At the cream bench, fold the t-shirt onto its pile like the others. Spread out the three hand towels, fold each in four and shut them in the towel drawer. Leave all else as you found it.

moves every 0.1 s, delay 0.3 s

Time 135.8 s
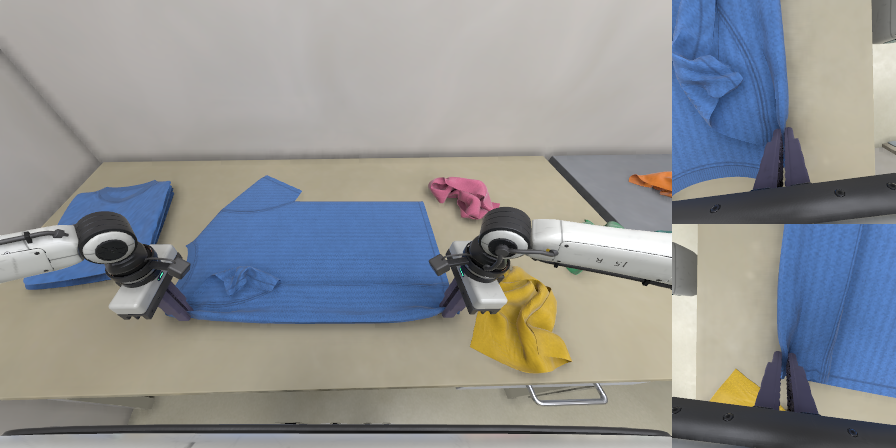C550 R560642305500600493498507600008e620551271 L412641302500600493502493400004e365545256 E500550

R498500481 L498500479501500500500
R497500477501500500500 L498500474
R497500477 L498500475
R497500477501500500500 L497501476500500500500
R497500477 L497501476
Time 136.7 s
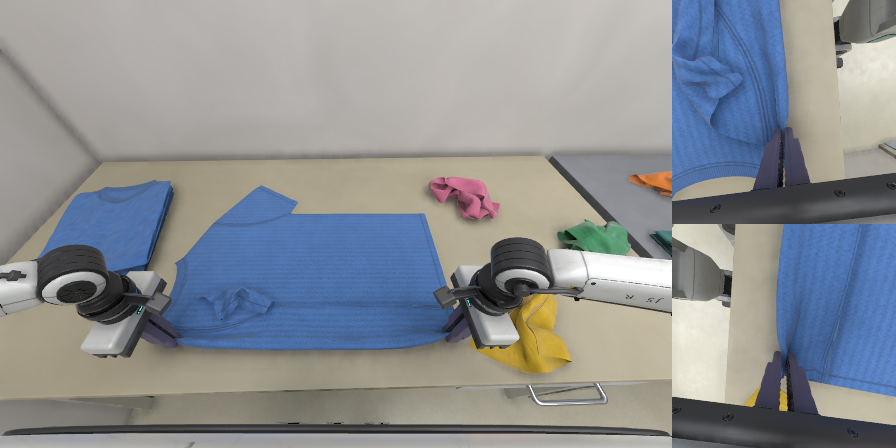C550 R558641289500600495498505600008e624552265 L411641286500600495502495400004e361542241 E500550

R498500487 L499500486
R499500496500500500500
hold
hold
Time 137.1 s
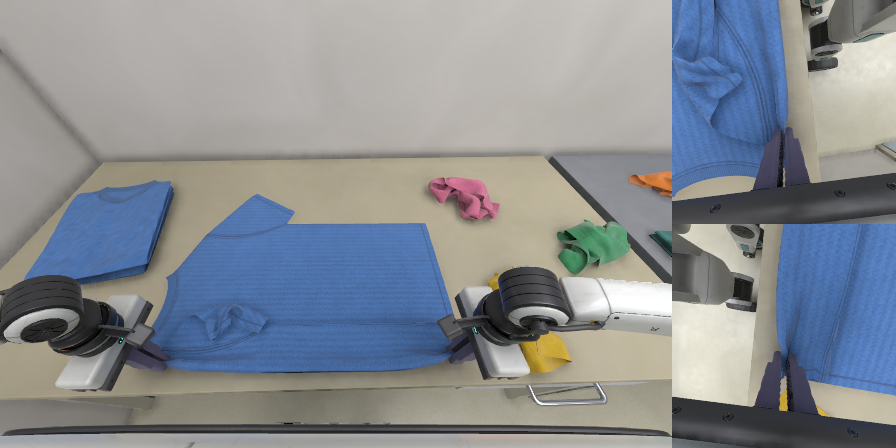C550 R557642280500600497498503600008e626552263 L410641276500600497502497400004e359540234 E500550

L500500500
R500500499500500500505 L500501498500500500510
R500500495 L500501494500500500506
R501501492500500500513 L500501493500500500517
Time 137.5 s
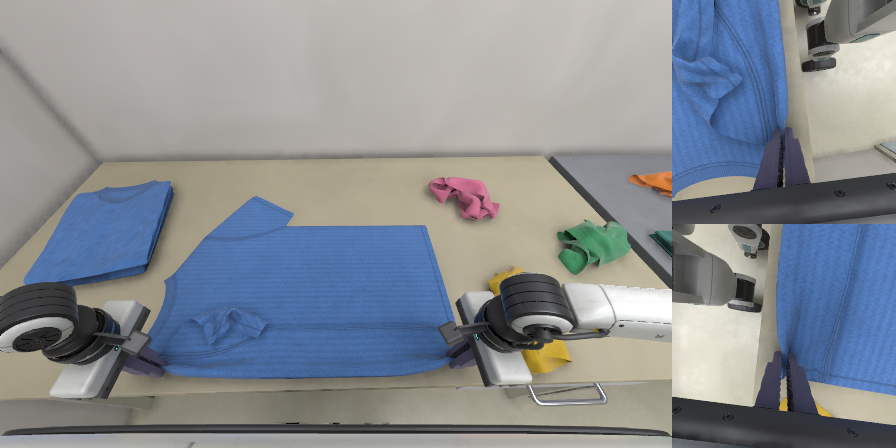C550 R557642280500600497498503600008e626552262 L410642275500600496502496400004e359540234 E500550

R501501493 L500501494
R500501496500500500523 L500500496500500500518
R500500498 L500500497
R500496500498500500507 L500497499499500500516
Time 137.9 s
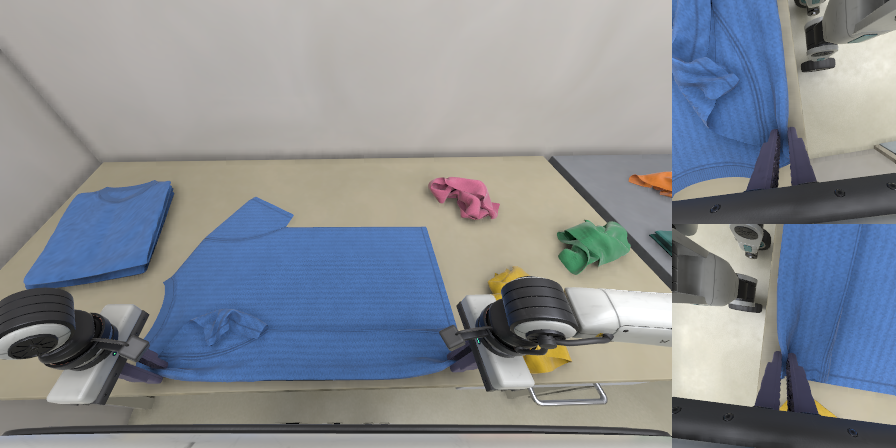C550 R557642277500600497498503600021e626552261 L410642273500600497502497400013e359540232 E500550

R500489503494500500500 L501488501496500500500
R501483507493500500500 L502482504495500499500
R501480512495500500500 L504481507496500499500
R501481516 L507483510
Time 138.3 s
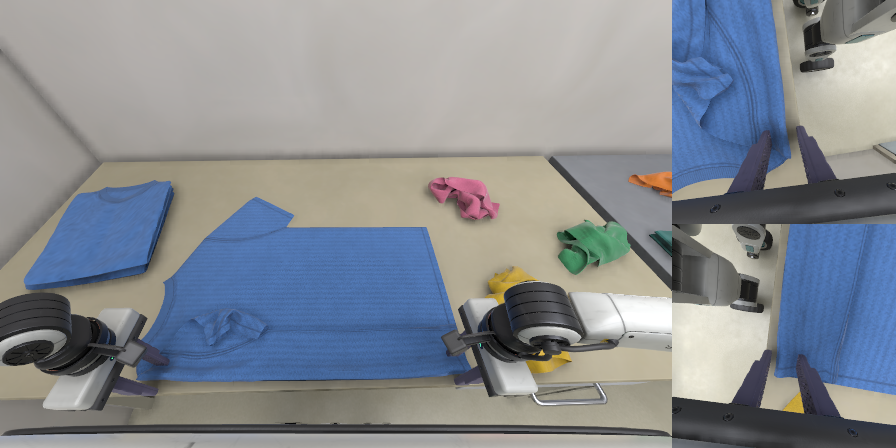C550 R557640277500600493498507600038e626551262 L410639273500600494502494400038e359539232 E500550

R502484520 L510487514
R502488524501500500500 L513490517
R502490529503500500500 L517492520
R503493533503500500500 L520494523e507503535
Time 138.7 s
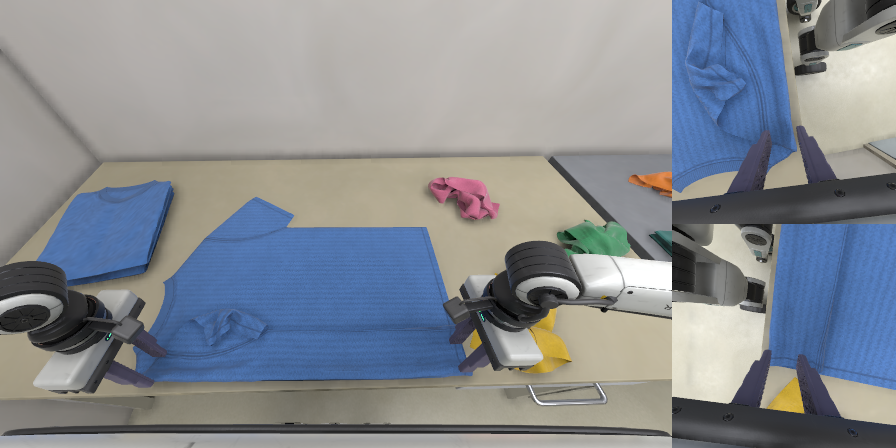C550 R557632283500599488498512599038e625548264 L412633276501600491502491400038e360540236 E500550

R504495538503500500500 L522496526501500500500
R503497532 L519497523
R501499516 L510499511
hold
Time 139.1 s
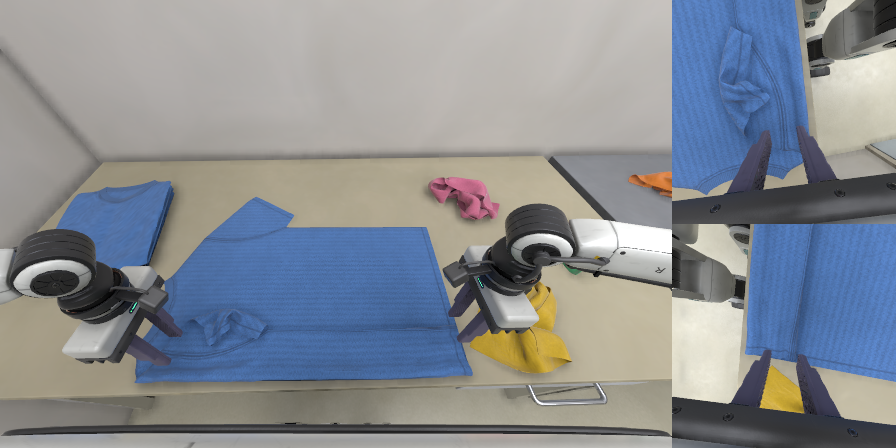C550 R558628296500600492498508600038e624546268 L420629286500600491502491400038e363542251 E500550

hold
hold
hold
R501500518501500500500e495498508 L504501500
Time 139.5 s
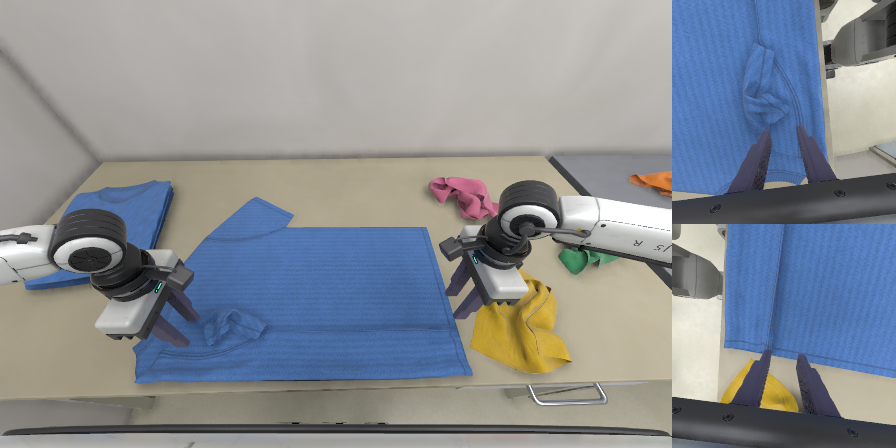C550 R559628303500600493498507600038e623547270 L424629290500600491502491400038e364542255 E500550

R501500535502500500500e489498516 L509502499501500500500
R501501541502500500500e488500517 L510503499502500500500
R501502540502500500500e487501517 L509504498
R501503539502500500500 L508505498501500500500
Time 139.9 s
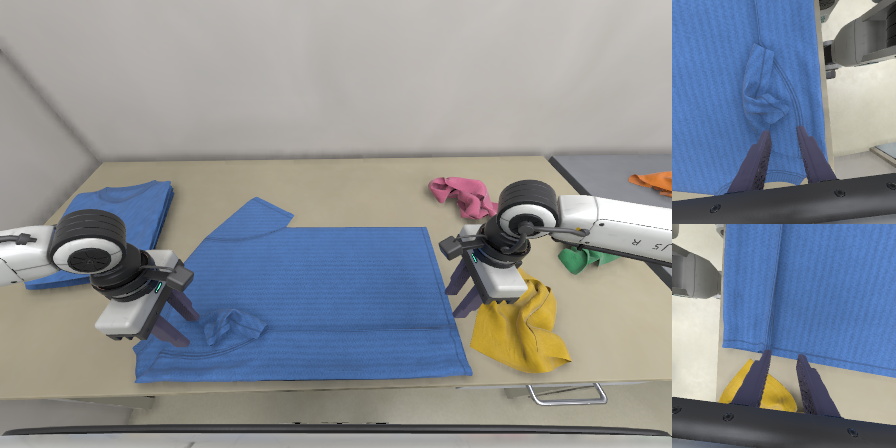C550 R559628310500600494498506600038e620546273 L426629290500600492502492400038e365543256 E500550

R501503539503500500500 L508506499502500500500
R501504538 L507508500
R501505537502500500500 L505508500501500500500
R500506537503500500500 L503508500
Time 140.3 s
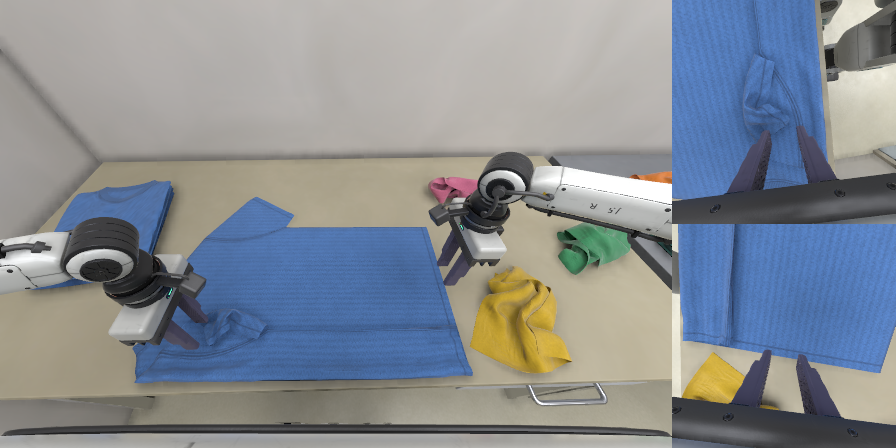C550 R559629326500600496498504600038e614547281 L429631289500600494502494400038e366544258 E500550

R500506538 L503509499501500500500
R501508537 L502510500
R501512536 L501512500
R501516536 L501514500
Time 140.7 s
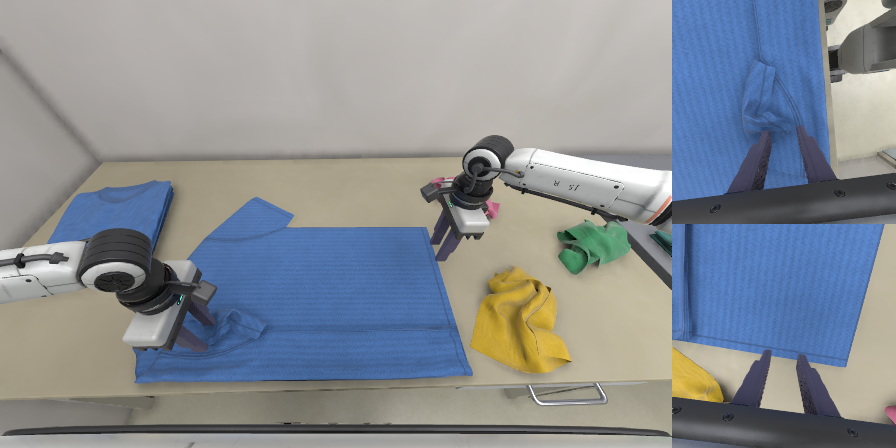C550 R560631345499600499498501600038e606549288 L431635289500600496502496400038e367546260 E500550

R500517533 L501515500
R500512520 L500510500
hold
hold
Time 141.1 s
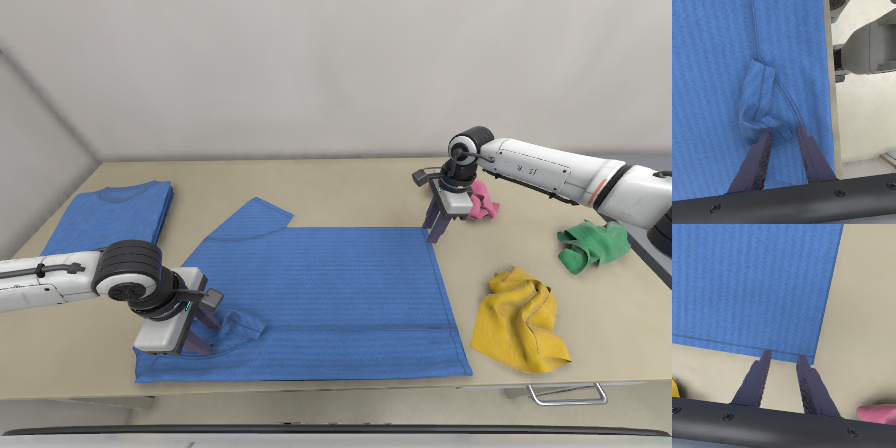C550 R560637359499600499498501600038e593553296 L432640289500600496502496400038e368548262 E500550

hold
L500502500500500500492
L500502501500500500490
L500502501499500500490
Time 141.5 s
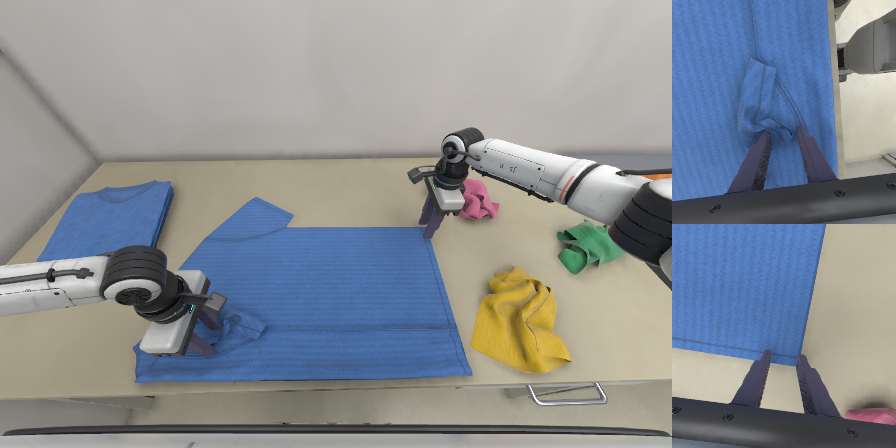C550 R560639362499600500498500600038e591553297 L432641289500600497502497400038e368548262 E500550

L500502500499500500496
hold
hold
L500501498499500499492
